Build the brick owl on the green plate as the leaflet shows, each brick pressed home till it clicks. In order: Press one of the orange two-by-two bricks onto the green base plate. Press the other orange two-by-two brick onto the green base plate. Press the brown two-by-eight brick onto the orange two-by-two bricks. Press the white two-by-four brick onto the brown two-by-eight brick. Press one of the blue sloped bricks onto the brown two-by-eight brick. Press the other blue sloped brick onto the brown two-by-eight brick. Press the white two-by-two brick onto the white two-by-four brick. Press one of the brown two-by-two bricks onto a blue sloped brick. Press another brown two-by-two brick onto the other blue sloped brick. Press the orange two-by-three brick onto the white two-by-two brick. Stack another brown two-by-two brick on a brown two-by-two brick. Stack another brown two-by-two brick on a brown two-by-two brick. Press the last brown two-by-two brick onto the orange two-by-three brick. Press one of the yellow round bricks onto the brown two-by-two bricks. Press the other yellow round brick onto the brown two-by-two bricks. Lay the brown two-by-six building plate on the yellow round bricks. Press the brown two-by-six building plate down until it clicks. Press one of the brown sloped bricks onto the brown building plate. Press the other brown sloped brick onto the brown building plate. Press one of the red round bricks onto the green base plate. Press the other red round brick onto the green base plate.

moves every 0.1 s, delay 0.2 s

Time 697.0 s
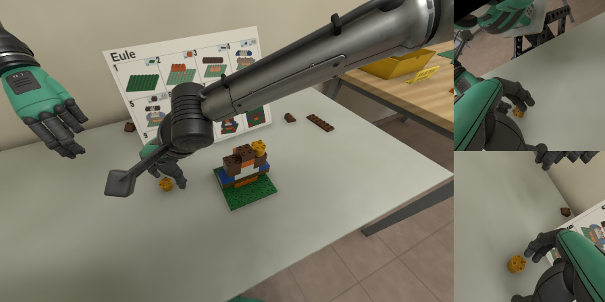C548 R463580302500600499415501553056t515511625i524582625m506582625r490540566l479539560e558496276 L415558312501600500433500574056t515489624i524418625m506418625r490460566l478461560e377528256 E508530

R494504504501502501500e495506503
Re499504502
hold
hold
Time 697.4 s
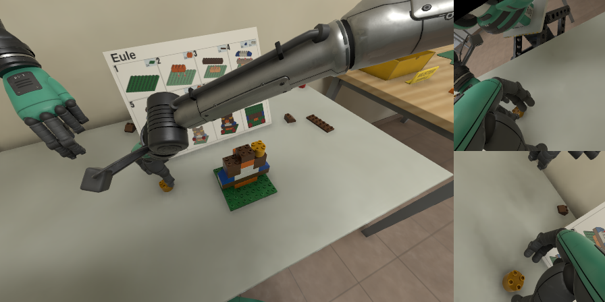C548 R455584307500600499421500561056t515511625i524582625m506582625r490540566l479539560e551501279 L415559312500600500433500574056t515489624i524418625m506418625r490460566l478461560e377528257 E508530

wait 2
R501500500
R501500501
hold
R500500500
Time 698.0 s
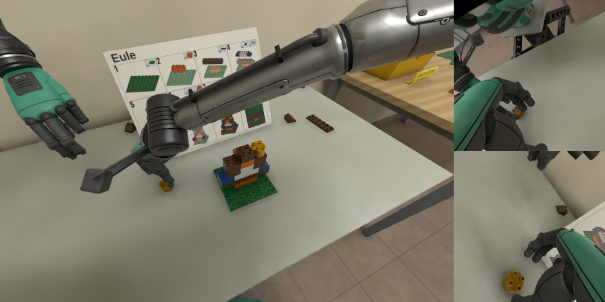C548 R455584307500600500421500561056t515511625i524582625m506582625r490540566l479539560e552501279 L415559312500600500433500574056t515489624i524418625m506418625r490460566l478461560e377528257 E508530

hold
hold
R501506498500501500500t500505500i500494501m500495501e501507503
R501513497500502499500t500511500i500489501m500489501e501516507
R501515498500502499500t500511500i500488500m500488500e503518508
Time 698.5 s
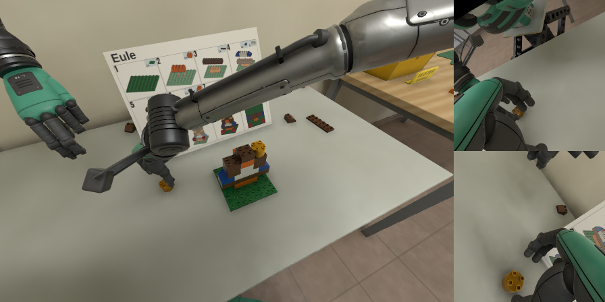C548 R455584307500600500421500561056t515511625i524582625m506582625r490540566l479539560e552501279 L415559312500600500433500574056t515489624i524418625m506418625r490460566l478461560e377528257 E508530

R501512499501501500500t500511500i500488500m500488500e501514505 L500498500500499500500
R501511498t500506500i500494500m500494500e502511504
R500508499t500504500i500496500m500496500e502512504
R500506500t501505499i499496499m500497499
